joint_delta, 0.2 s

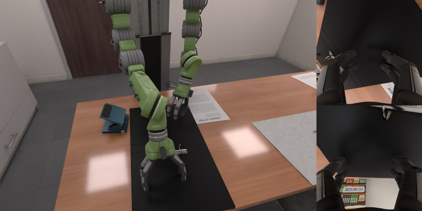R joints 0 21 41 32 155 82 71, 715 -204 24, 41 -3 -91, 7 100 0, 113, tips 19 -64 146, 18 65 146, -18 63 146, -18 -64 146. L joints -27 -12 23 107 48 -113 14, 432 -36 33, 27 -36 -89, -54 71 -45, 58, tips 19 37 146, 18 -37 147, -18 -38 147, -18 38 147. Torso joints 618. Camera 1008 -322 571, -75 26 -60, 33 94 -1

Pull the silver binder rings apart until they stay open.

R504503492498502492505484t500500501i500492502m500500500r500500500 L506504491494500518475521t499517501i500491500m500492500r500513501
